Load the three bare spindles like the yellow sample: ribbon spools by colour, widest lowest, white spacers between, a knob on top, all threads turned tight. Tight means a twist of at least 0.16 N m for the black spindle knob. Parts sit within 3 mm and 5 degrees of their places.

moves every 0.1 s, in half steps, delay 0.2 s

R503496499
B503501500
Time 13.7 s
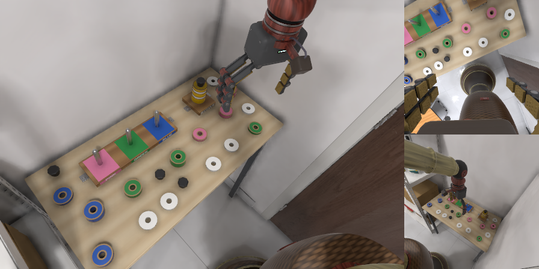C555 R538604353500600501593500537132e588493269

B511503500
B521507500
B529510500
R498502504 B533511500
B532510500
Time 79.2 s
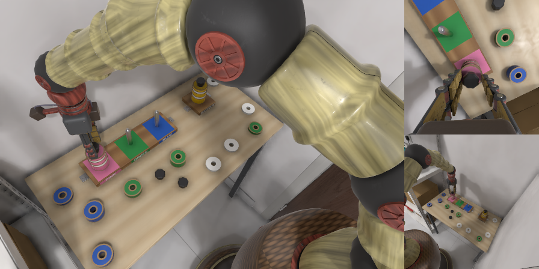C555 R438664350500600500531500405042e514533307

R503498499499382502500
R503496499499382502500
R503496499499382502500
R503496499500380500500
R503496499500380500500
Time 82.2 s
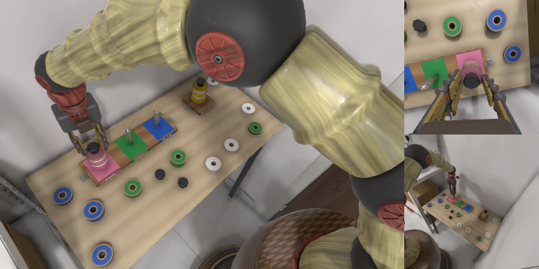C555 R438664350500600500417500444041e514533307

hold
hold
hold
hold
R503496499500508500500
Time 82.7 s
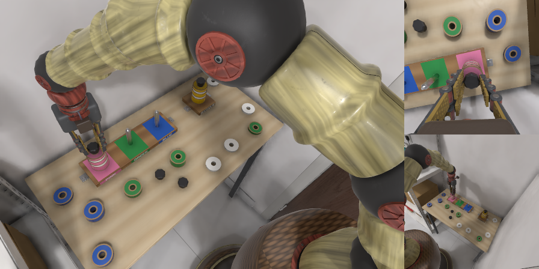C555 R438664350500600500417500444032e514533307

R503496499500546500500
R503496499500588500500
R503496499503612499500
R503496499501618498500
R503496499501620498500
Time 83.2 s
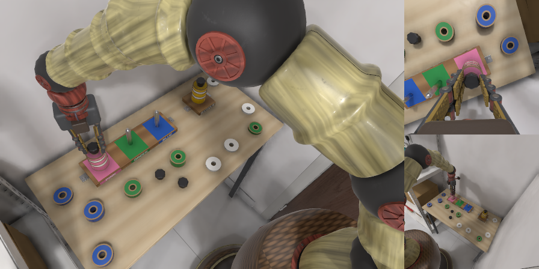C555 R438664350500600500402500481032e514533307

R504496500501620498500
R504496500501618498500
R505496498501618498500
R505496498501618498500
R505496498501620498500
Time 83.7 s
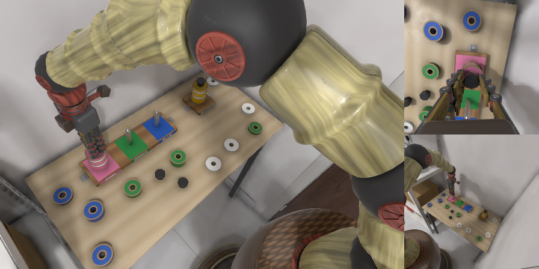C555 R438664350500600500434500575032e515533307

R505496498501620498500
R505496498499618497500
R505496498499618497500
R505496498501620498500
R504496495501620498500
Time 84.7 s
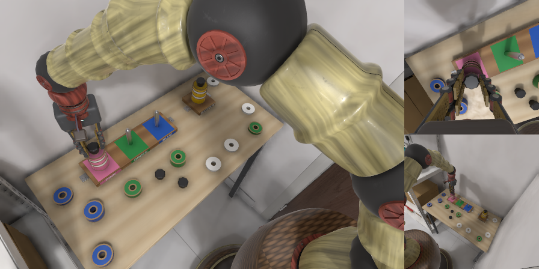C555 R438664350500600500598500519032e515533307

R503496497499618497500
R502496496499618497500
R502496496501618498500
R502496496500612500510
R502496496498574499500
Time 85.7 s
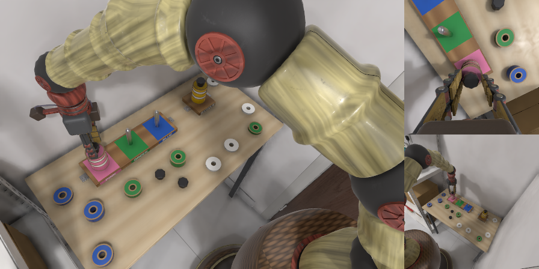C555 R438664350500600500529500404042e514533307

hold
R503496499500454500500
R503496499500408500500
R503496499499384502500
R503496499499382502500
R504496500499380502500
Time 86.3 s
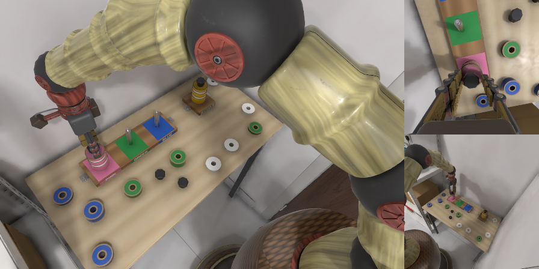C555 R438664350500600500572500430042e514533307

R503496499500380500500
R503496499500382500500
R503496499500382500500
R503496499499382502500
R503496499499380502500
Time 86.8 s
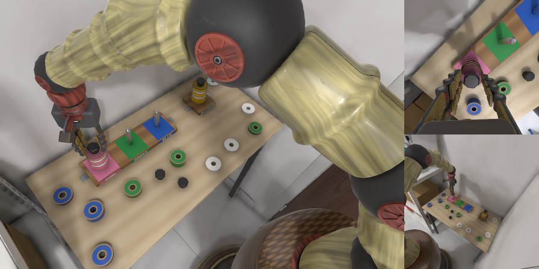C555 R438664350501600500596499528042e514533307

R503496499499382502500
R503496499500382500500
R503496499500382500500
R503496499500380500500
R503496499499380502500
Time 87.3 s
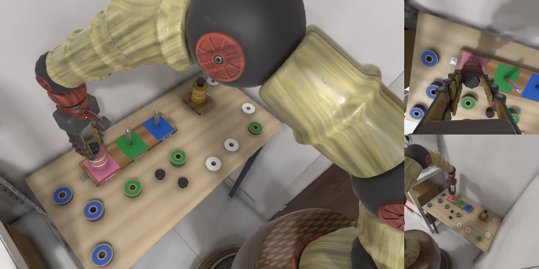C555 R438664350500600500524500597042e514533307

R503496497499382502500
R503496499500382500500
R503496499500382500500
R503496499500382500500
R503496499499382502500
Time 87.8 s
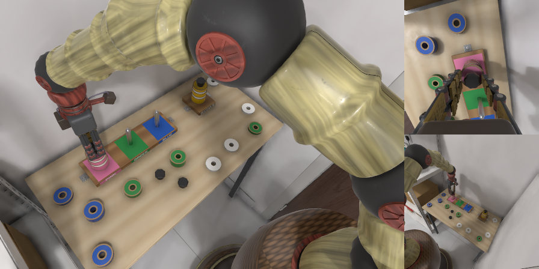C555 R438664350500600500428500570042e514534307

R503496499499380502500
R503496499499380502500
R503496497500382500500
R503496497500390500500
R503496499500428500500
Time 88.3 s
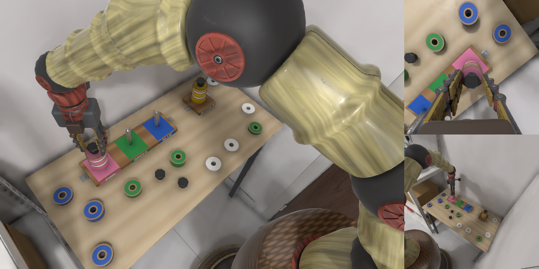C555 R438664350500600500404500473042e514533307

R503496499499470502500
hold
R503496499500500500481
Re489504506
R503496499
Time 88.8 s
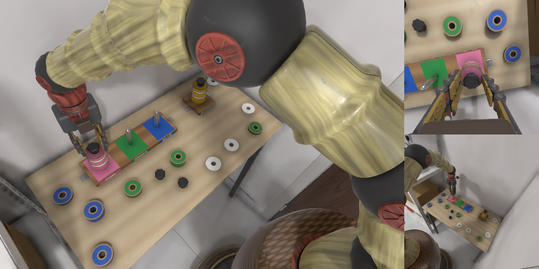C555 R438664350500600500418500443042e514533307

hold
hold
hold
hold
hold
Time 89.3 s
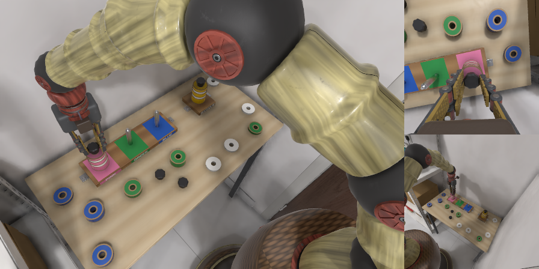C555 R438664350500600500418500443032e514533307

R503496497500508500500
R503496497500546500500
R503496497500590500500
R503496497500614500500
R503496497501618498500
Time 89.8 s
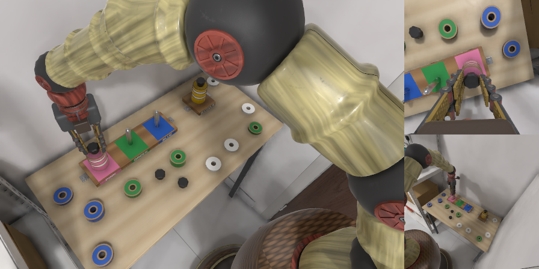C555 R438664350500600500404500471032e514533307

R503496497501618498500
R503496497501620498500
R503496497501620498500
R503496497501620498500
R503496497501618498500
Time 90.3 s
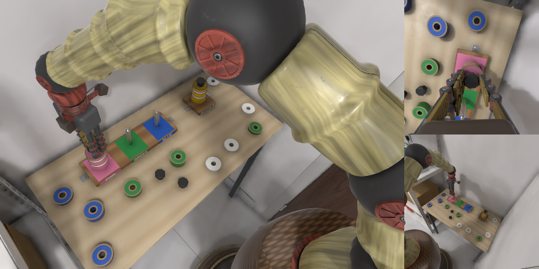C555 R438664350500600500427500568032e514533307

R503496497501618498500
R503496497500620500500
R503496497500620500500
R503496497500620500500
R503496497500618500500
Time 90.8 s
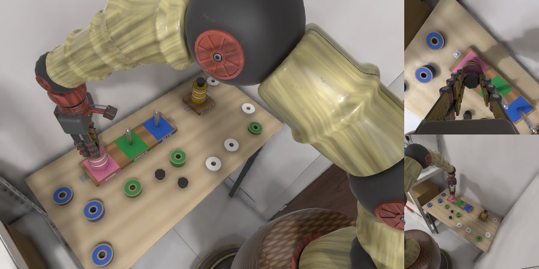C555 R438664350500600500523500597032e514533307

R503496497501618498500
R503496497501620498500
R503496497501620498500
R503496497501620498500
R503496497501618498500
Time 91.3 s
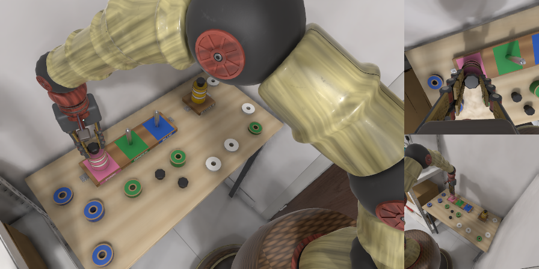C555 R438664350500600500596500529032e514533307

R503496497501618498500
R503496497501620498500
R503496497499620497500
R503496497499618497500
R503496497499612497510
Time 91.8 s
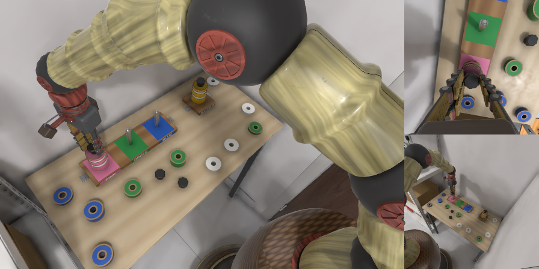C555 R438664350500600500573501432032e514533307

R503496497498572499500
R503496497498530499500
hold
hold
hold
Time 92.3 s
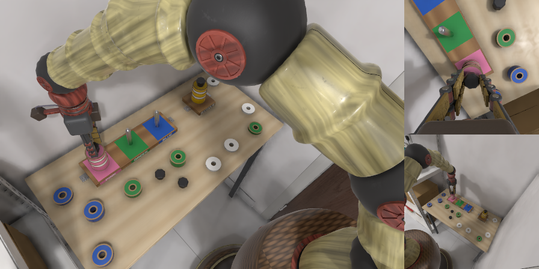C555 R438664350500600500528500404035e514533307

hold
hold
R503496499500454500500
R503496499500406500500
R501496498500382500500
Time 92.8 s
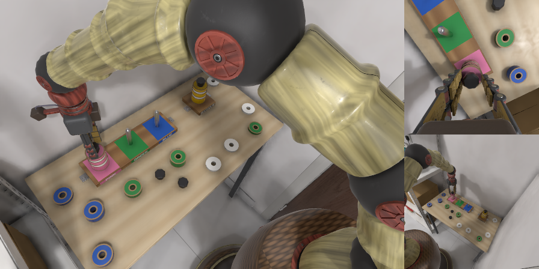C555 R438664350500600500538500408042e514533308

R503496499499382502500
R503496499499382502500
R503496499499382502500
R503496499500382500500
R503496499500380500500
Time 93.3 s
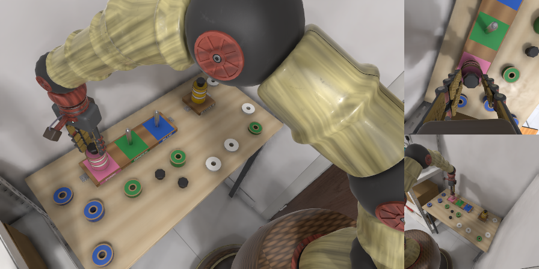C555 R438664350500600500599500486042e514533307

R503496499500380500500
R503496499499382502500
R503496499499382502500
R503496499500382500500
R503496499500382500500
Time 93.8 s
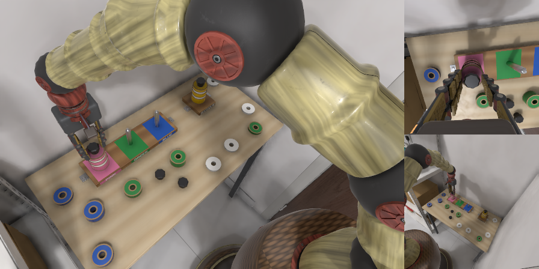C555 R438664350500600500562500579042e514533307

R503496499500382500500
R503496499499380502500
R503496499499380502500
R503496499500382500500
R503496499500382500500
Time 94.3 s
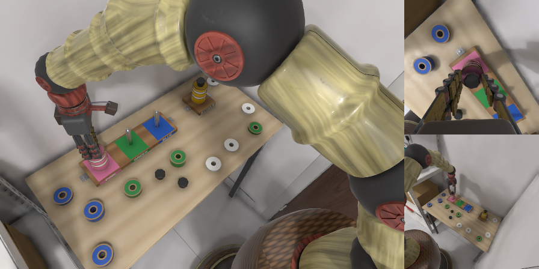C555 R438664350500600500462500593042e514533307

R503496499500382500500
R503496499499382502500
R503496499499382502500
R503496499500380500500
R503496499500380500500
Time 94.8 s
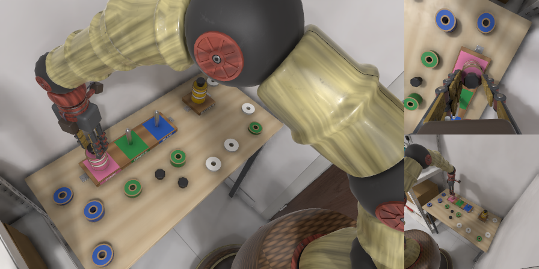C555 R438664350500600500401500514042e514533307

R503496499500388500500
R503496499499428502500
hold
R503494497500496500500
R503494499500500500481
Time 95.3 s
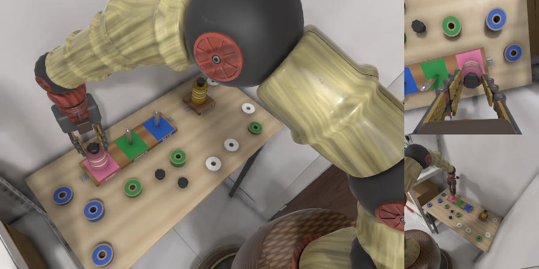C555 R438664350500600500418500443042e514533307

R503496499
hold
hold
hold
hold
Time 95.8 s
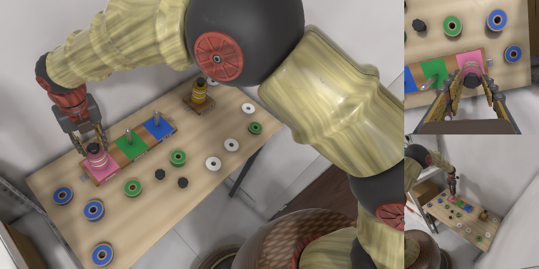C555 R438664350500600500418500443035e514533307

hold
hold
R503496499500508500500
R503496499500544500500
R503496499500586500500
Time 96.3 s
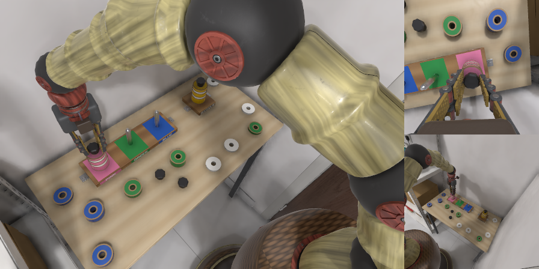C555 R438664350500600500417500445032e514533307

R503496499500608500500
R503496499501612498500
R503496499501612498500
R503496499501614498500
R505496498501614498500
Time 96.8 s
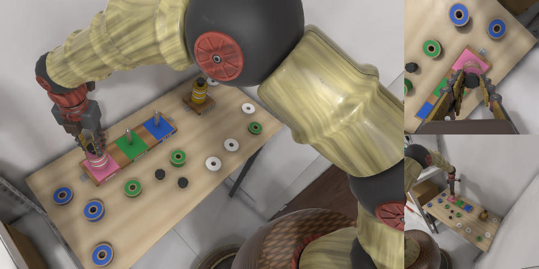C555 R438664350500600500404500528032e514533308

R505496498501614498500
R505496498501612498500
R505496498501614498500
R505496498501614498500
R505496498499614497500
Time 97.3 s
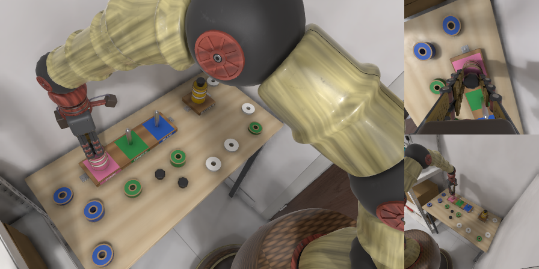C555 R438665350499600500472500596032e514533307

R505496498499612497500
R503496497501612498500
R503496497501614498500
R503496497500614500500
R504496495501614498500
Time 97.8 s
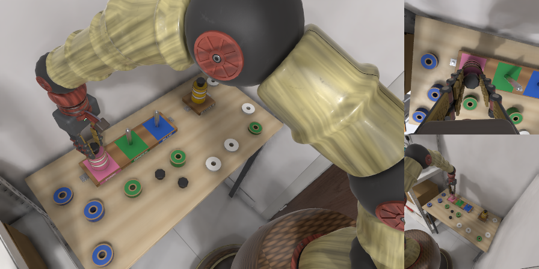C555 R438665350500600500566500576032e514533307

R503496497501614498500
R503496497501614498500
R503496497501612498500
R503496497501612498500
R503496497499614497500
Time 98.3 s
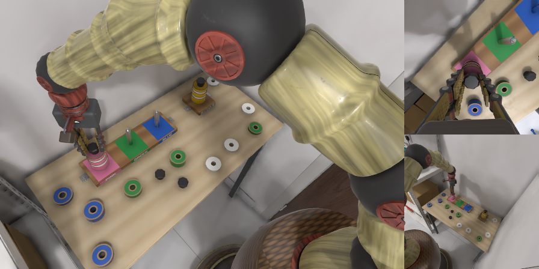C555 R438665350500600500599500486032e514533307

R502496496499614497500
R502496496501614498500
R502496496499614497500
R502496496498614499500
R502496496500614500500
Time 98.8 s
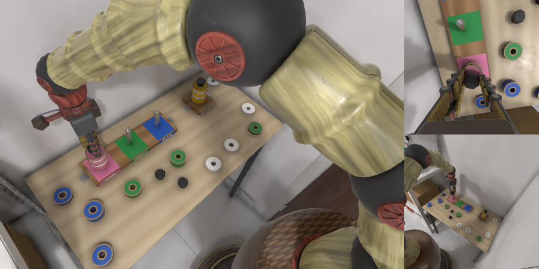C555 R438665350500600501542500409032e514533307

R502496496500608500510
R503496497500572500500
R503496497498532499500
hold
hold
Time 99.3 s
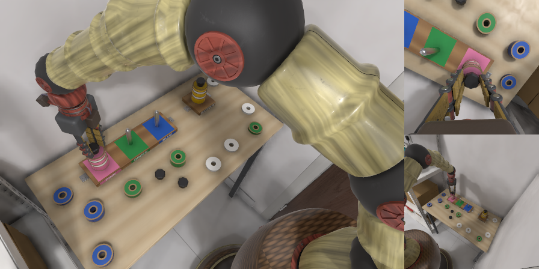C555 R438665350500600500473500404038e514533307

hold
hold
hold
R505484498
R506472496502496501500
R507454488501476503500
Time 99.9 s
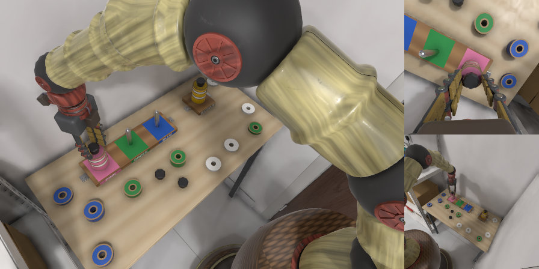C555 R438665350501600500473500404042e514533307

R512448472500450500526
R513456447500432500500
R514476426500422500500
R514502415498416499500
R511522416498410499500
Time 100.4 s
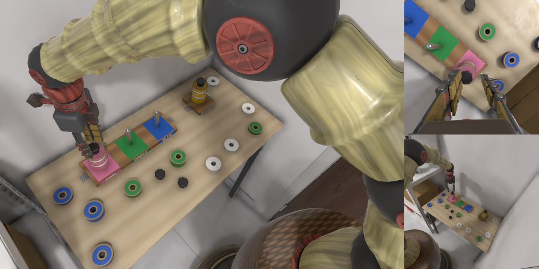C555 R440655342500600501509501400042e519525300

R511542422498408499500
R508552430498406499500
R509562437498408499500
R506566444499408502500
R508566456499412502500
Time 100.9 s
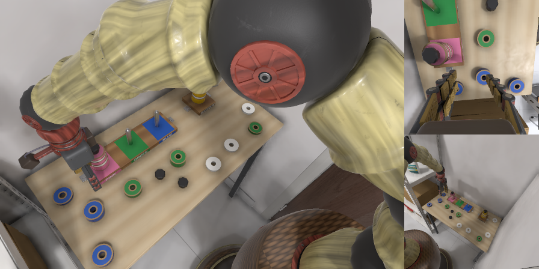C555 R442664323501600500578500437068e516526293

R505558467497418501500
R503544482498426499500
R503528493499438502500
R503512497499462502500
hold
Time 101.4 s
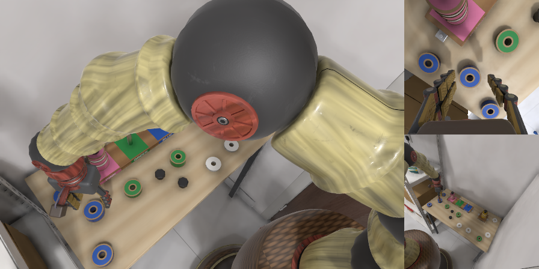C555 R442680314501600500600499505068e511533291

R503496499500498500500
hold
R501498498
R499504493
R498512490
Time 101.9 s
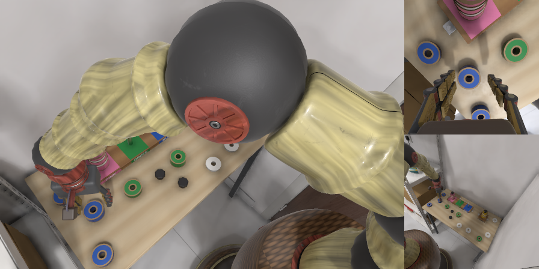C555 R443681314500600500599500516068e511533292

R498524490
R499532493
R500532496
R501524498
hold
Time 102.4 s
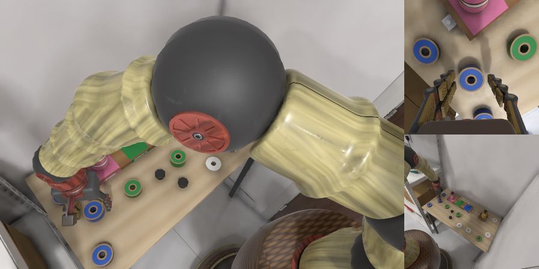C555 R442688312501600500599499516068e507538292

R504500500
Re490500502
R503496499500500500474
hold
R501496498
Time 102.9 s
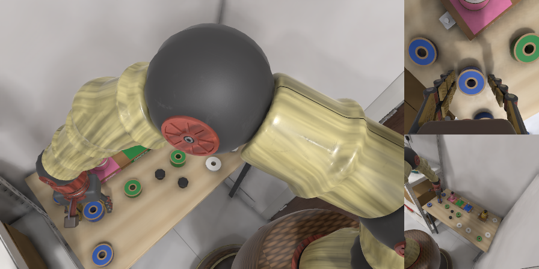C555 R442690312501600500599499516068e506539292

hold
hold
hold
hold
hold
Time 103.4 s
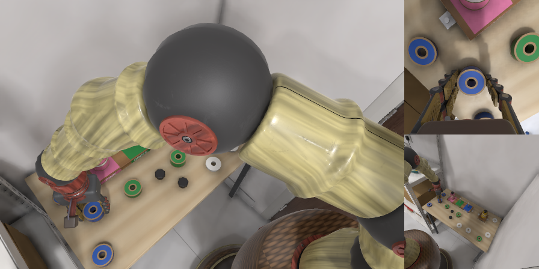C555 R442690312501600500599499516054e506539292

hold
hold
hold
hold
R507482505
R510466513501498503500
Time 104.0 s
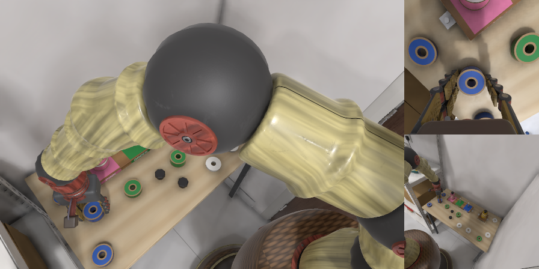C555 R442690312501600500599499516053e506539292

R522448531501496503500
R534442549500492500500
R543438568498490499500
R548440578501490498500
R549446585501488498500
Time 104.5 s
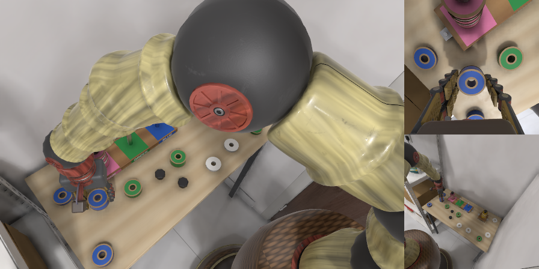C555 R447678322499600500598501521053e514530296

R548450587501486498500
R549456590501486498500
R551460591503486499500
R550462592502486501500
R550464594500486500500
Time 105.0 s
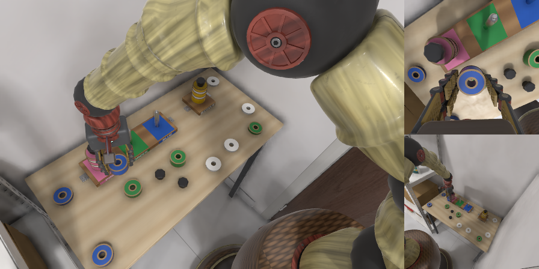C555 R459667345500600500595500532053e525524305

R547470595501486498500
R546476597501486498500
R546482599502486501500
R543484600502486501500
R542494593503486499500
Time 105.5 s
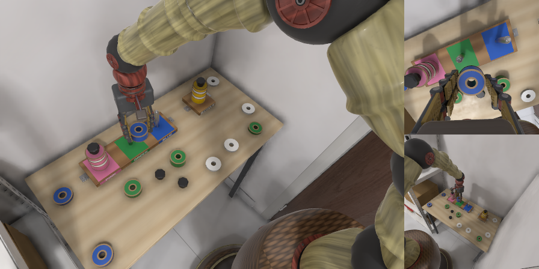C555 R471660370500600499590501544053e532523316

R536500584503488499500
R530504564502490501500
R521502543500490500500
R513500521
hold
